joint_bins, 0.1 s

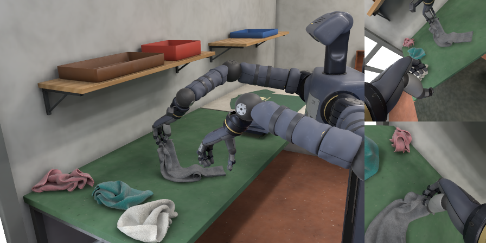R joints 101 13 -107 72 68 -75 85, 678 -57 117, -1 0 -100, 94 -35 -1, 0, tips 14 46 121, 22 57 126, 3 58 125, -13 51 122, -28 53 109. L joints 100 80 -84 121 96 -66 7, 459 289 193, 0 0 -100, -82 58 0, 52, tips 15 -13 124, 21 -80 125, 4 -80 125, -13 -81 122, -27 -83 109. Torso joints 606. Base. Camera 479 1228 647, 9 -94 -32, -100 -7 -5

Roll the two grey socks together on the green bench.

131 131 131 133 130 126 128 0 128 128 128 128 128 128 128 128 128 128 128 128 128 128 128 128 128 128 128 128 128 128 138 128 128 128 128 128 128 128 128 128 128 128 128 128 128 128 128 128 128 128
